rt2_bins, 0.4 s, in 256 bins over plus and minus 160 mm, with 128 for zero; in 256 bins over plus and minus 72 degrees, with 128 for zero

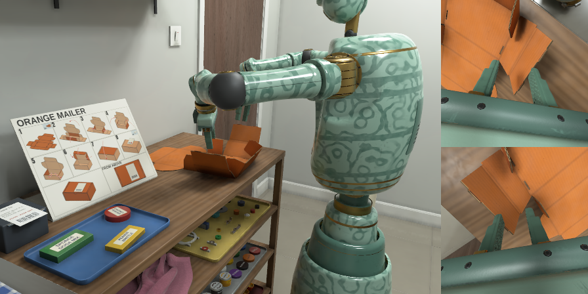R 505 -186 152, 3 26 -96, 34 91 26, 35. L 462 187 157, 2 -34 -94, -29 90 -33, 48. Base. Camera -98 1323 535, 40 -87 -30, -90 -43 3

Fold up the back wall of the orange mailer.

0 155 137 129 114 134 65 173 127 104 130 131 142 167 115 128 128 128
